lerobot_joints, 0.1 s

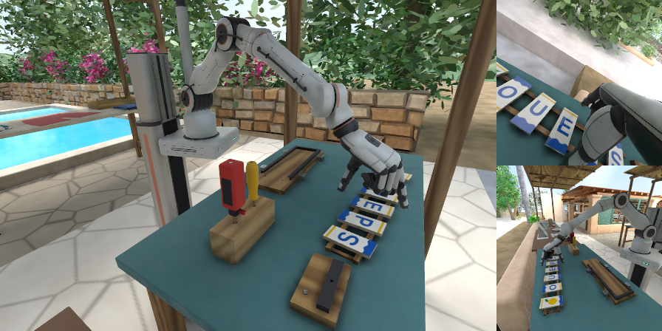R joints 29 45 77 16 26 -32, 768 -324 68, 3 6 -100, 94 -35 1, 99, tips 21 -16 175, 22 146 177, 9 61 106, -14 57 96, -31 54 88. Torso joints 521. Base. Camera 638 -987 419, -30 87 -39, 95 32 -4
{"j1.pos": 29.0, "j2.pos": 45.3, "j3.pos": 76.9, "j4.pos": 16.1, "j5.pos": 26.0, "j6.pos": -32.1, "grip.pos": 72, "thumb_x.pos": 21.3, "thumb_y.pos": -15.9, "thumb_z.pos": 175.1, "index_x.pos": 21.9, "index_y.pos": 146.3, "index_z.pos": 177.0, "middle_x.pos": 8.6, "middle_y.pos": 61.5, "middle_z.pos": 106.1, "ring_x.pos": -14.3, "ring_y.pos": 56.6, "ring_z.pos": 96.0, "little_x.pos": -30.5, "little_y.pos": 54.4, "little_z.pos": 88.0, "t1.pos": 521.1, "forward.pos": 0.0, "left.pos": 0.0, "turn_left.pos": 0.0}

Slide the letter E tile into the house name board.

{"j1.pos": 28.9, "j2.pos": 46.0, "j3.pos": 76.9, "j4.pos": 16.9, "j5.pos": 25.3, "j6.pos": -32.4, "grip.pos": 64, "thumb_x.pos": 21.3, "thumb_y.pos": -6.9, "thumb_z.pos": 176.1, "index_x.pos": 20.9, "index_y.pos": 141.3, "index_z.pos": 178.0, "middle_x.pos": 8.6, "middle_y.pos": 61.4, "middle_z.pos": 105.9, "ring_x.pos": -14.3, "ring_y.pos": 56.7, "ring_z.pos": 94.4, "little_x.pos": -29.6, "little_y.pos": 55.2, "little_z.pos": 84.4, "t1.pos": 520.9, "forward.pos": -0.1, "left.pos": 0.0, "turn_left.pos": 0.0}
